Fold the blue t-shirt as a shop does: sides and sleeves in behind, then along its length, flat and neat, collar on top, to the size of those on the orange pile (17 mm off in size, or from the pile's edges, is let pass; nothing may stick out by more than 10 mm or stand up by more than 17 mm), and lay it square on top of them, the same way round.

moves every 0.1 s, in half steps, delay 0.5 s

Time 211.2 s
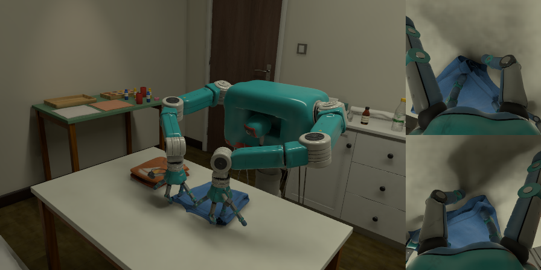C519 R478657522502600504553496585040t500473623i597500608m500527623r404500609e468589591 L515655489498600497448496415040t500527623i597500608m500474623r404500608e587589483

R505502505498500499500 L505502505502500499500
R504500507t500505500m500495500 L504502507t500495500m500504500
R502498507t500505500m500495500 L504500507t500495500m500504501
R504498507498500501500t500505500m500495500 L504498507t500495500m500503501
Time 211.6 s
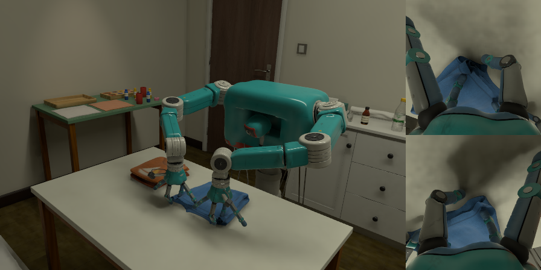C519 R478657522502600504552496585040t500473623i597500608m500527623r404500609e468589591 L515656489498600497448496415040t500527623i597500608m500474623r404500608e587589483

R504496507497500503500t500505500m500495500 L505496505497500503500t500495500m500503501
R504496507495500505500t500505500m500495500 L504496507493500504500t500495500m500504500
R506496508490500507500t500505500m500495500 L506498508490500506500t500495500m500504500
R508496508485500508500t500505500m500495500 L506496508487500509500t500495500m500504500
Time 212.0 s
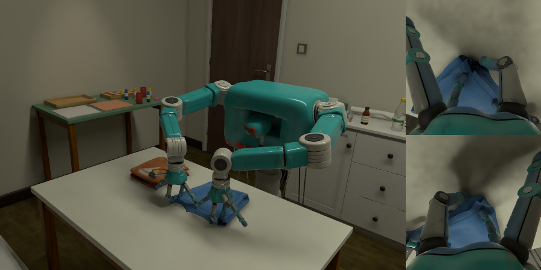C519 R479658523502600503553497585030t500478623i597500608m500522623r404500609e467589592 L516656490499600498448498415030t500522623i597500608m500478622r404500608e587589483

R507496510481500509500t500505500m500495500 L506496508485500510500t500495500m500503501
R507496510480500511500t500505500m500495500 L506498508483500510500t500495500m500503501
R507496510482500512500t500505500m500495500e484488520 L506498508485500508500t500495500m500504501
R506498508t500505500m500495500 L504498507490500506500t500495500m500504501
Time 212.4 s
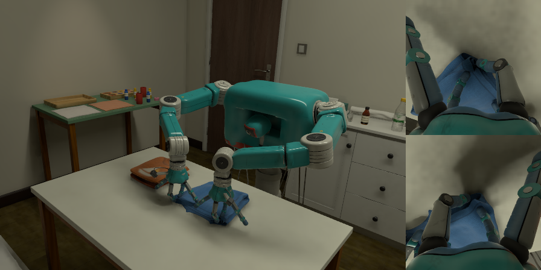C519 R479657524499600499553501585018t500485623i597500608m500516623r404500609e465588594 L517656491497600495448494415018t500516623i597500608m500484623r404500608e589589482

R505498505t500505500m500495500 L503498505495500503500t500494500m500505500
Rt500505500m500495500 L501500502500500500500t500494500m500505500
R501498502502500499500t500506500m500494501 L502498501505500497500t500494500m500506500
R500498500503500497500t500507499m500493501 L500498500507500496500t500493499m500508501
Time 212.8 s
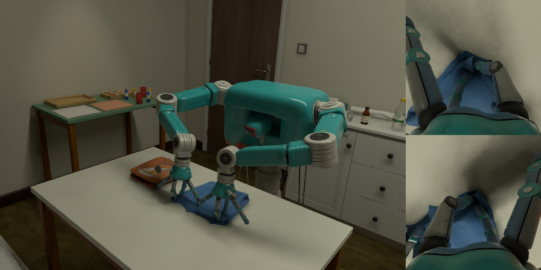C519 R480657525491598485552517584006t500491623i597500608m500510623r404500609e460587599 L517656492490598483449480417008t500510623i597500608m500489623r404500608e591588481

R500498500503500497500t500503498m500491500 L500500500507500496500t500497498m500509500
Rt500510495i499500501m500488495 L500502500505500497500t500490495m500510494
Rt500515491i496500503m500480489r503500503 Lt500483491i497500502m500517489r504500503
Rt500518489i495500504m500475483r506500505 Lt500478487i494500505m500523483r505500504
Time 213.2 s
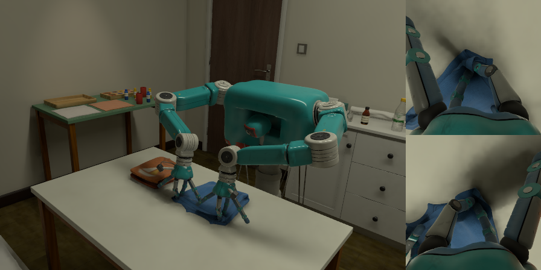C519 R481657526489598483552520583000t500494624i597500608m500507624r404500609e459586601 L518656493488597481449477417000t500505625i597500608m500492624r404500608e591587481

Ri495500504r506500505 Lt500479487m500525482r505500504
Ri495500504r506500505 L502500501i495500504r505500504
R502496501502500499500i495500504r505500504 L502494501i495500504m500525483r505500504
R502490501i495500504r505500504 L501490502502500499500t500483489i495500504r506500504
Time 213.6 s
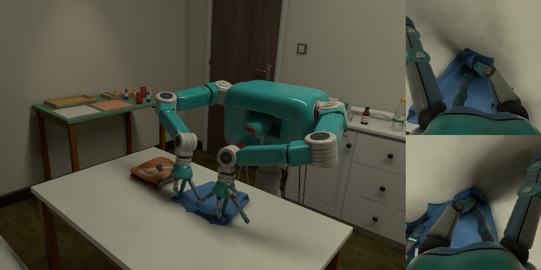C519 R481657526491598485552518583000t500496625i596500609m500503627r404500609e460586600 L518656493491598485448482416000t500507626i596500608m500494626r404500609e591588481

R502484501504498499500i494500504 L501488502505500497500t500486491i494500504r506500504
R504478501504500499500i494500504r503500502 L503480503505500497500i494500504r506500504
R504476501505500497500i495500503 L503476503503502497500i497500502r506500503
R504474501505500497500i495500503 L501476504505502497500i497500502r506500503
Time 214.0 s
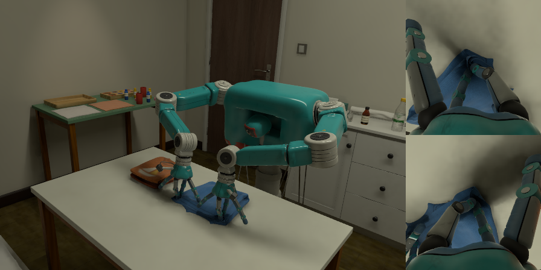C519 R481657526491598485552518583000t500497624i590500613m500504627r410500614e460586600 L518655493490598485448482416000t500501623i590500613m500491627r410500613e591588481

R503474503505500497500r501500500 L501474504505500497500r506500503
R504474501505500497500r501500501 L503474503505500497500r505500503
R501476502505500497500t500500499i501500499m500498496r499500499 L501476502505500497500
R504478501505500497500i507500495r496500497 L501480504505500497500
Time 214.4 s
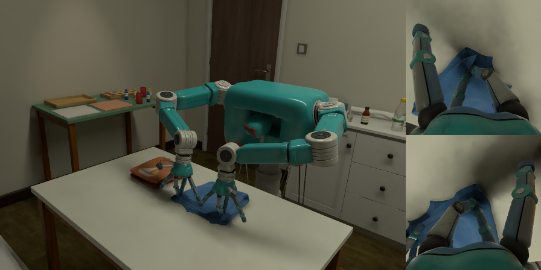C519 R481653526492599488552514584000t500498624i584500618m500505627r415500617e460584600 L518653493493599488448486416000t500499623i584500618m500490627r416500618e591586481

R502480501i511500493r493500495 L501482504503500497500
R502484501502500499500t500503498i510500493m500492495r493500494 L501484502
R501488502i507500495m500493496r494500496
Ri504500497
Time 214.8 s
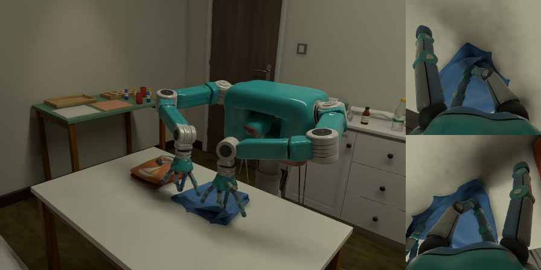C519 R482649527494599492552510585000t500498624i580500620m500505627r416500618e460582599 L518649494494599491447490416000t500499623i582500619m500490627r422500621e591584481

hold
Rm500493496
Rr499500499
hold
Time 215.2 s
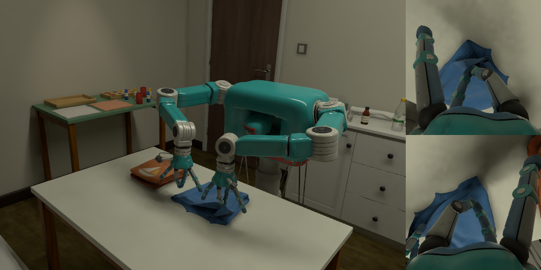C519 R482645527496600495552506585000t500497623i591500613m500507625r410500614e461580598 L518645494496600494447493415000t500499623i582500619m500490627r424500622e591583481

hold
Rr501500501
Rt500502498i499500500r502500502
R502498501 L502496501
Rr501500500
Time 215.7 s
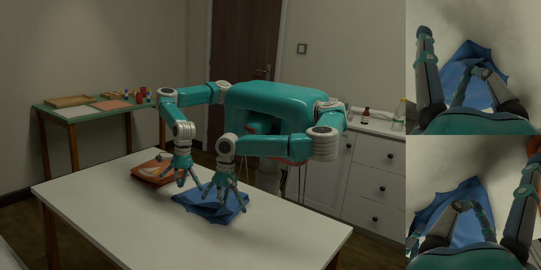C519 R482645527496600495552506585000t500497623i593500611m500507625r407500612e461580598 L519645494496600494447493415000t500499623i582500619m500490627r424500622e591582481

Ri501500499m500492495
Rm500493496
R499502502t500496500i502500498m500499498r496500497
R499508502502500499500t500487500i505500496m500510499r496500497
R499510502t500484500m500516499
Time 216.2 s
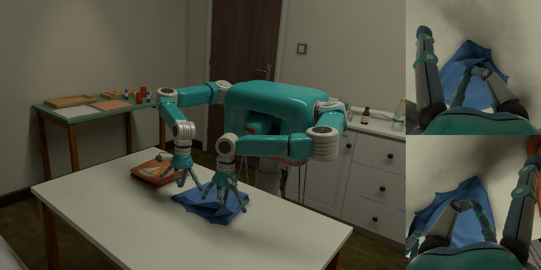C519 R482645527496600495552506585000t500497623i591500613m500506625r408500612e461580598 L519645494496600494447493415000t500499623i582500619m500490627r424500622e591582481

R498512501502500499500t500485500r497500497
R498514501502500499500t500492501m500510501r497500497
R498516501502500499500i503500497r497500497
R498516501505500497500i503500497m500501500r498500498
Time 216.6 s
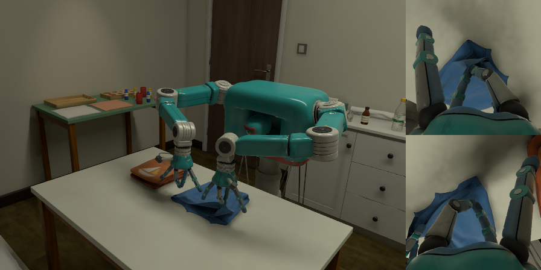C519 R482646527497600495552506585000t500495622i589500615m500506624r410500614e461580598 L519645494496600494447493415000t500499623i582500619m500490627r424500622e591582481

R497518503i503500497
R497516503502500499500t500501500r498500498
R498516501503500497500m500499500r498500498
R499514502505500497500
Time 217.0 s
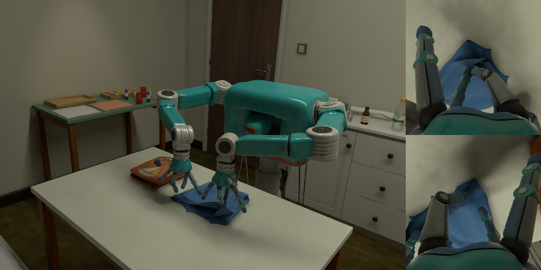C519 R482649527498600497552503585028t500479623i593500611m500521623r408500612e461583598 L519645494496600494447493415000t500499623i582500619m500491627r424500622e591582481

R499512502
R498510501502500499500r496500497
R498508501
hold
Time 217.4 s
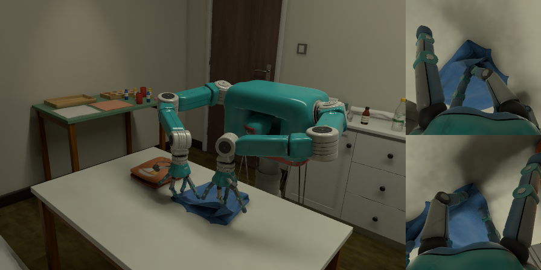C519 R481654527500600500552500585029t500479623i593500611m500521623r409500613e462585597 L519645494496600494447493415000t500499623i582500619m500491627r424500622e591582481

Rr497500497
R501498502r497500497
Rr497500497
Rr498500498
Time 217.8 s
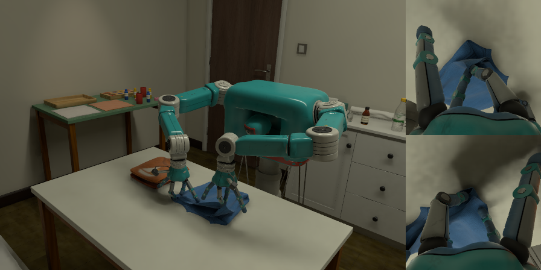C519 R480657527502600503552497585027t500479623i593500611m500520623r409500613e463588596 L519645494496600494447493415000t500499623i582500619m500491627r424500622e591582481

hold
hold
R502500501r498500498
R502502501r498500498
R501504502r498500498
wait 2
Rm500501500
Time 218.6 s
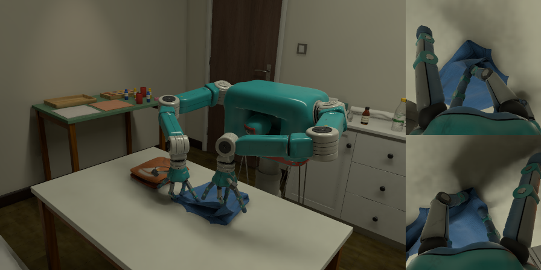C519 R480657527502600503552497585027t500479623i593500611m500520623r408500612e463588596 L519645494496600494447493415000t500499623i582500619m500491627r424500622e591582481

hold
R501504502
hold
R501504502
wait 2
Rt500505500m500496500r494500495
R503504505
R504504507
R504504507500502500500t500504500m500496500
R506504508t500504501m500496501
R506504508
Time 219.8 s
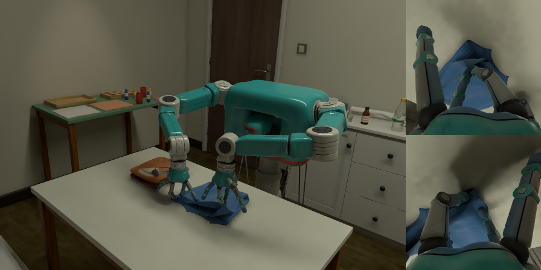C519 R480658527501600502552497585027t500480623i594500611m500520623r410500614e463589596 L519645494496600494447493415000t500499623i582500619m500491627r424500622e591582481

R504504507t500504501m500497501
R506506510t500505500m500496500
R506506510t500505500m500496501
R504504507t500505500m500496501
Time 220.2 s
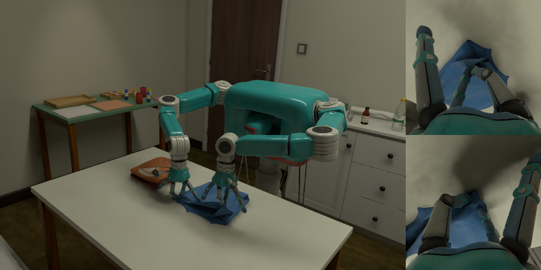C519 R481658528501600502553497585017t500486623i594500611m500516622r404500609e463589596 L519645494496600494447493415000t500499623i582500619m500491627r424500622e591582481

R504504507t500505500m500496501
Rt500500499m500495500
Rt500501499m500496500
Rt500509495i502500499m500490494r501500500
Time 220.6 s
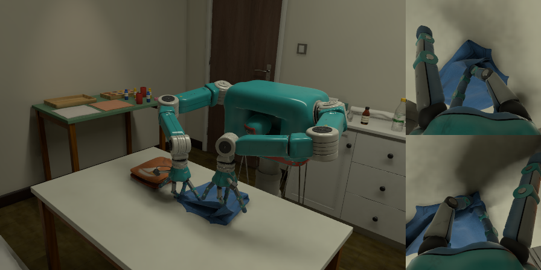C519 R481658529501600502553498585006t500491623i594500611m500511623r404500609e462588597 L519645494496600494447493415000t500499623i582500619m500491627r424500622e591582481

Rt500515493i499500501m500484490r503500503
Rt500519490i496500503m500480486r505500504
R501504502i495500504r505500504
Ri495500504r505500504
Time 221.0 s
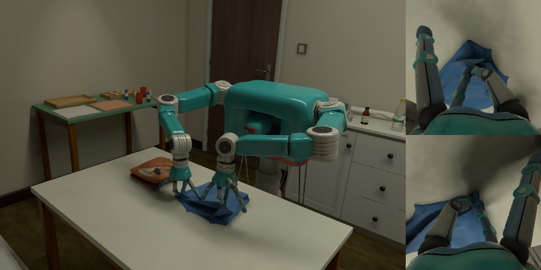C519 R482657530501600502553498585002t500493625i594500611m500508624r404500609e462588598 L519645494496600494447493415000t500499623i582500619m500491627r424500622e591582481

Ri495500504r505500504
Ri494500504r506500504
hold
Rt500517489r506500504
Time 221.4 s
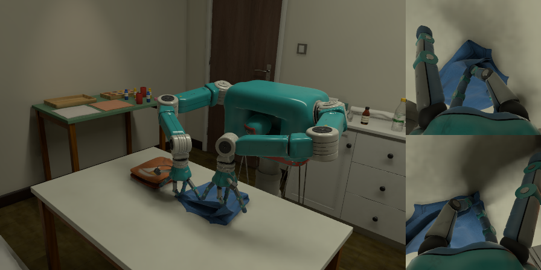C519 R482657530501600502553498585001t500493624i593500611m500507624r406500611e462588598 L519645494496600494447493415000t500499623i582500619m500491627r424500622e591582481

Ri496500502r506500503
R501496502500500500500i496500502r506500503
Ri495500502
R503494503i495500502r505500503
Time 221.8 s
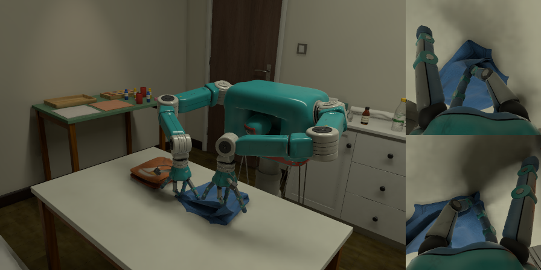C519 R482657530501600502553498585000t500494624i587500616m500507624r412500615e462588598 L519645494496600494447493415000t500499623i582500619m500491627r424500622e591582481

R505486504i495500502r505500503
R505478504498500501500r505500502
R504474501r502500501
R504472501497498503500r501500500
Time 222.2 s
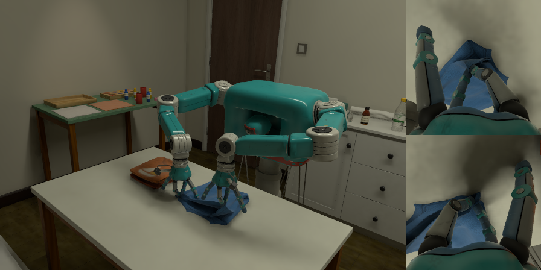C519 R482657530501600502553498585000t500494624i581500619m500507624r419500619e462588598 L519645494496600494447493415000t500499623i582500619m500491627r424500622e591582481

R506472502
R506472502498500501500r501500500
R504474501498500501500
R504478501498500501500
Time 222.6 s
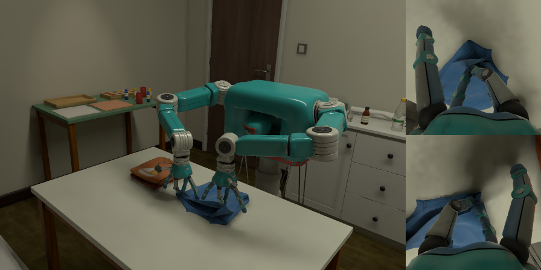C519 R483654530501600501553499585000t500494624i576500621m500507624r424500622e461587598 L519645494496600494447493415000t500499623i582500619m500491627r424500622e591582481

R504480501498500501500
R504484501
R502490501
hold
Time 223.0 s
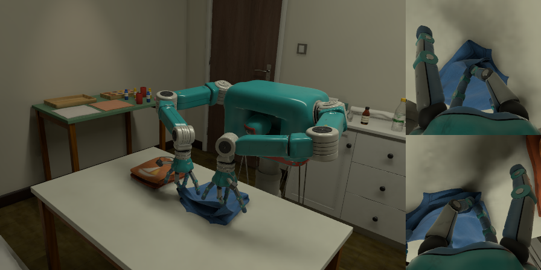C519 R483649530499600499553501585000t500494624i576500621m500507624r425500622e460584599 L519645494496600494447493415000t500499623i582500619m500491627r424500622e591582481

hold
R501496502 L501496502
R505486505 L504484507502500501500
R508476508 L509472511502500499500
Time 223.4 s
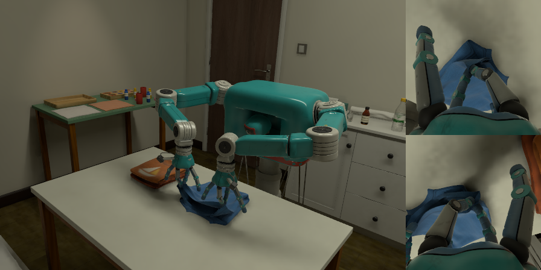C519 R484645530498600498552503585000t500494624i576500621m500507624r425500622e460582600 L519645494496600494447493415000t500499623i582500619m500491627r424500622e591582481

R512470510498500499500 L511468513
R513470512 L511468513502500499500
R513472514 L512468516
R515474514 L514470516
R515472514 L514470516502500499500
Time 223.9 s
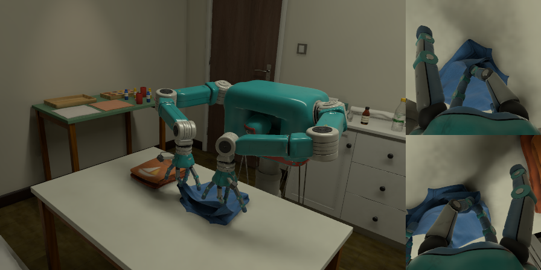C519 R484644531498600498552502585000t500494624i576500621m500507624r425500622e460581600 L519644495496600494447493415000t500499623i582500619m500491627r424500622e591582481

R515472514 L516470519
R517474515 L516470519
R518474517e495482509 L516470519502498499500
R518472517e498476506 L519470522
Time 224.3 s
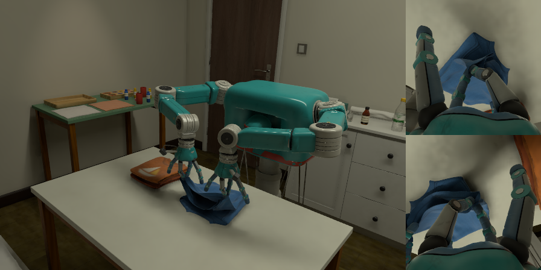C519 R486639533499600497552503585000t500494624i576500621m500507624r425500622e459578602 L521637498497600496447495415000t500499623i582500619m500491627r424500622e592579480

R519472520e498480506 L521472522502500499500
R521472520501500498500 L520470524
R523474523 L522472527502500499500
R525472523502502499500 L524470527
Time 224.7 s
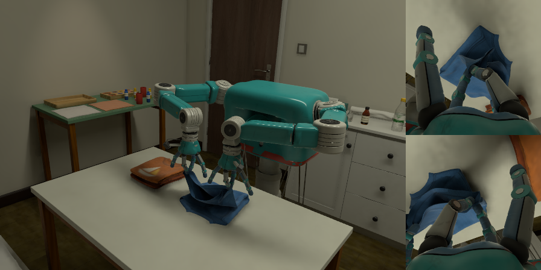C519 R490633536498600497552503585000t500494624i576500621m500507624r425500622e458575603 L524631501498600497447496415000t500499623i582500619m500491627r424500622e594575479

R526472526 L525470530
R526474526502500499500 L527472530502500499500
R525478528 L525476530
R525482528 L525480530
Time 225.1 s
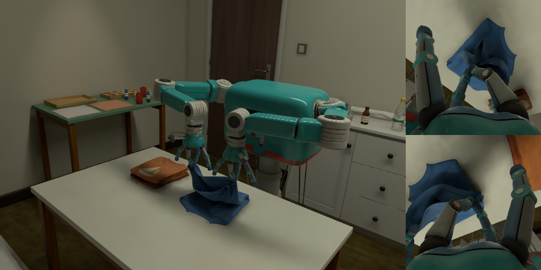C519 R494628540499600497552503585000t500494624i576500621m500507624r425500622e457571605 L529625506499600498448498415000t500499623i582500619m500491627r424500622e596572479

R527484528 L526482532501500498500
R529486529502500499500 L528484533
R529486529 L530486533
R531486531 L530488533
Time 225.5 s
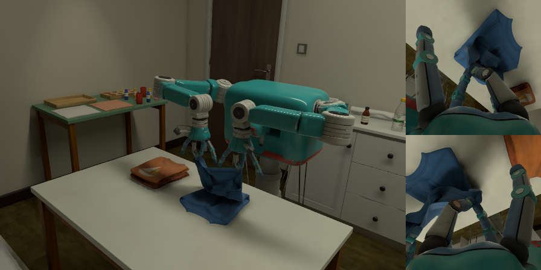C519 R499622545500600499553501585000t500494624i576500621m500507624r425500622e457568606 L534620512499600500448499415000t500499623i582500619m500491627r424500622e598569478

R531488531 L530490535
R529490531e501488502 L530490535
R529492529e499488504 L528490533
R527494528e499492502 L527494530
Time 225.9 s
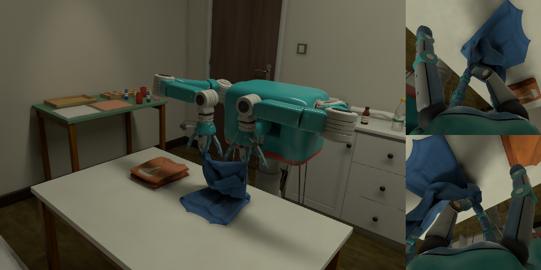C519 R505619552500600500553500585000t500494624i576500621m500507624r425500622e457566607 L540616519500600500448500415000t500499623i582500619m500491627r424500622e600566478

R524496525 L524496527
R523500523 L522498525
R523500523 L522500525
R521500522 L522502525
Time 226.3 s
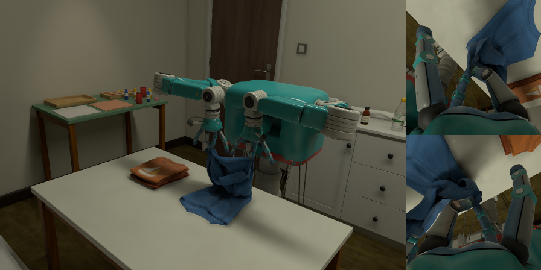C519 R510617557500600500552500585000t500494624i576500621m500507624r425500622e457563607 L545615525500600500448500415000t500499623i582500619m500491627r424500622e600565478

R521502522 L520502524502500501500
R519504520 L519504522
R517504519 L519508520
R516506519 L517510519
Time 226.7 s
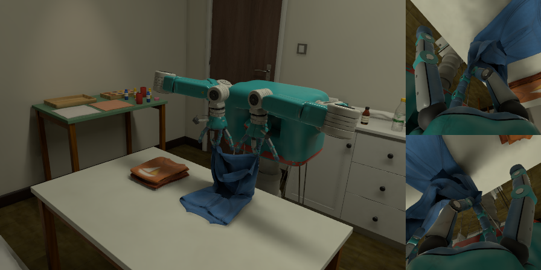C519 R516617564500600500553500585000t500494624i576500621m500507624r425500622e457562607 L552614532500600500448500415000t500499623i582500619m500491627r424500622e600564478

R516508517 L514508516
L507504510
R503500503
hold
